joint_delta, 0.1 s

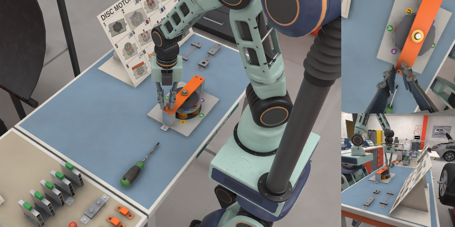R joints -39 16 -43 134 19 36 36, 360 0 97, 0 0 -100, -81 -59 0, 17. Torso joints 389. Base. Camera -149 731 1039, 37 -55 -75, -82 -57 1

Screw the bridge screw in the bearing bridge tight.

R556491568495464496270500 B500500500
